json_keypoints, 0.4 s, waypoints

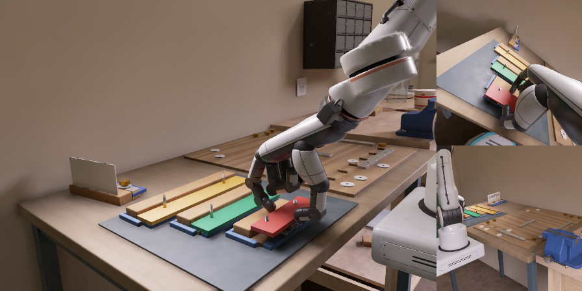R 290 345 37, 0 3 -100, 100 -1 0, 22, tips 24 37 155, 24 97 157, 9 63 89, -14 61 80, -32 60 72. Camera -38 858 317, 67 -71 -24, -73 -68 -4
{"arm": {"points": [289.8, 341.9, 156.5, 268.6, 345.5, 36.6, 310.6, 345.2, 36.5], "thumb": [24.1, 36.9, 155.4], "index": [24.0, 96.9, 157.2], "middle": [9.3, 63.5, 89.2], "ring": [-14.4, 60.8, 79.8], "little": [-31.5, 59.7, 72.5]}}

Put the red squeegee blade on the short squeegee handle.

{"arm": {"points": [289.4, 341.7, 150.0, 265.9, 345.4, 30.1, 312.6, 345.0, 30.1], "thumb": [23.1, 33.1, 155.3], "index": [23.1, 100.6, 157.1], "middle": [9.2, 63.5, 90.0], "ring": [-14.3, 60.2, 81.6], "little": [-31.2, 59.2, 73.5]}}
